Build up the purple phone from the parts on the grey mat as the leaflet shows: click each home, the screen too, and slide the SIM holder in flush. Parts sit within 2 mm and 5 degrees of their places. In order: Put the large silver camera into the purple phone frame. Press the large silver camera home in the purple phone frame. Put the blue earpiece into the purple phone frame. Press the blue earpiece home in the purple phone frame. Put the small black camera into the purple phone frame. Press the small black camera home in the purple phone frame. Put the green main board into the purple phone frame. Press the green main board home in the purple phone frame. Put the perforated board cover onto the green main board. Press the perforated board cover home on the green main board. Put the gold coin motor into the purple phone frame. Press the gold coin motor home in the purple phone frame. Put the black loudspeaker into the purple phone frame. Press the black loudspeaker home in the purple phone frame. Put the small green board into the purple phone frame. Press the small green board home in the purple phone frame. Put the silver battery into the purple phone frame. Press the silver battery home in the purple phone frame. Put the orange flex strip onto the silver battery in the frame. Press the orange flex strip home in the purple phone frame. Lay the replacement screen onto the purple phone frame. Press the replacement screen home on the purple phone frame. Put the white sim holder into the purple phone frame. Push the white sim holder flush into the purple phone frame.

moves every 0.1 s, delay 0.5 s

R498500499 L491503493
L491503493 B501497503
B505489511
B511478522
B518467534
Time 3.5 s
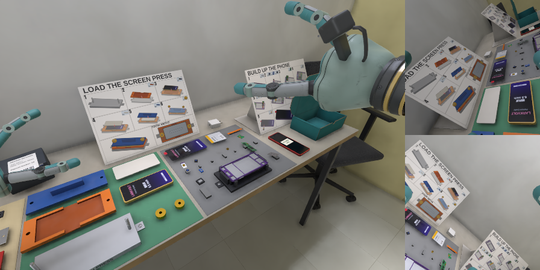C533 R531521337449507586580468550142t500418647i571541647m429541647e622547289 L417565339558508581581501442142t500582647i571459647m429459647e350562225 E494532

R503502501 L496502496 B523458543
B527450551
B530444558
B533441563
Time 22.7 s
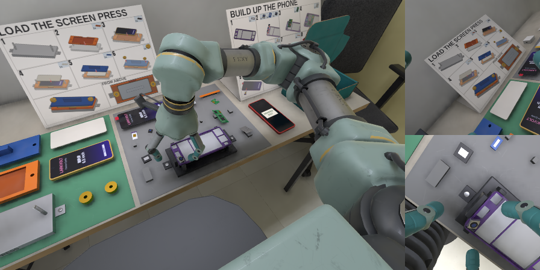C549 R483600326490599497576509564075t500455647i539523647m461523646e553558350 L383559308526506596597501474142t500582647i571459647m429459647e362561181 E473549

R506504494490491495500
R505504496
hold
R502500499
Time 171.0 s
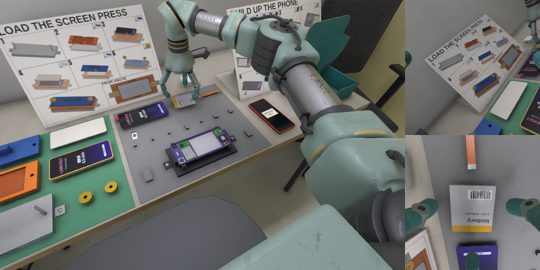C549 R482606394500600500487500401087t500448647i544525647m455525647e538548350 L383559307526506596597501474142t500582647i571459647m429459647e362561180 E473549

R502518499
R502521499
R502518499
R502514499
R502507499
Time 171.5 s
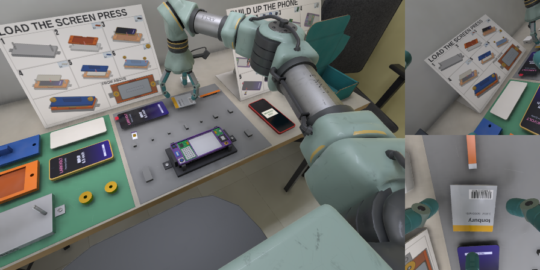C549 R482607394500600500486500401087t500448647i544525647m455525647e538549350 L383559307526506596597501474142t500582647i571459647m429459647e362561180 E473549

hold
hold
hold
Rt500504500i496498500m504498500
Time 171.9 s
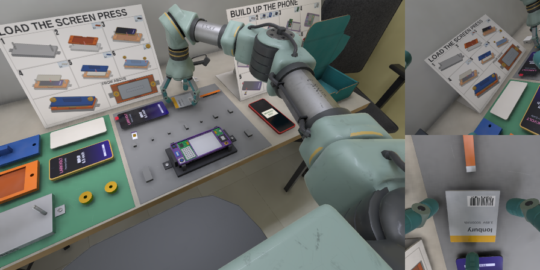C549 R482614394500600500485500401087t500448647i544525647m455525647e538553350 L383559307526506596597501474142t500582647i571459647m429459647e362561180 E473549

Rt500512495i490494494m510494494
Rt500512494i490494494m510494494
Rt500506500i494497500m506497500
Rt500507498i492496498m508495498
Rt500507498i491495497m509495497
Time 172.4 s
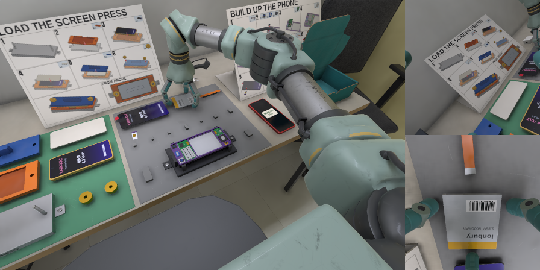C549 R482615394500600500485500401087t500448647i544525647m456525647e538554350 L383559307526506596597501474142t500582647i571459647m429459647e362561180 E473549

Rt500507496i491495495m509495495
R501500500t500508497i490494496m509495496
Rt500509497i490493496m509495497
Ri489492496m510495497
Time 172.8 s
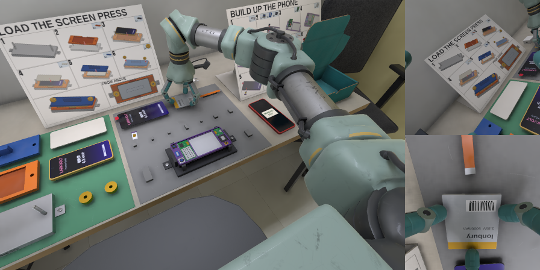C549 R482615394500600500485500401064t500460643i535520643m465520643e538553351 L383559307526506596597501474142t500582647i571459647m429459647e362561180 E473549

hold
hold
R503494494
R505488488
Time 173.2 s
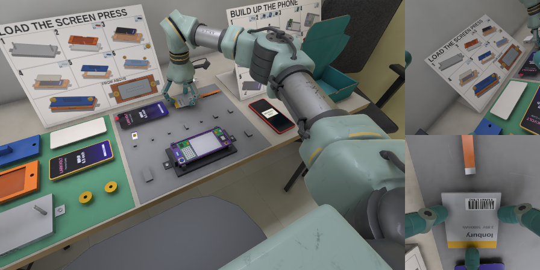C549 R482615394500600500485500401061t500461642i533520642m467519641e538554350 L383559307526506596597501474142t500582647i571459647m429459647e362561180 E473549

R510483477
R514481466500499500500i490491496
R518481453
R521482443500497500500
R523484435499497500500
R525486432499496500500
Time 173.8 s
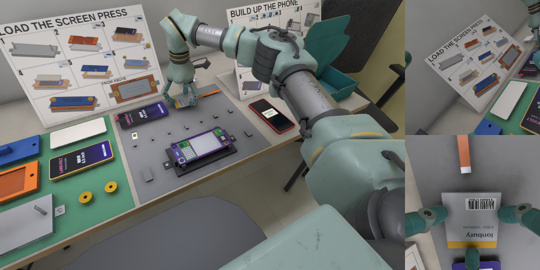C549 R483613391500600500485500401061t500461642i533520642m467519641e541552351 L383559307526506596597501474142t500582647i571459647m429459647e362561180 E473549

R526488431499496500500
R525490432499496500500
R523492437499496500500
R520494444
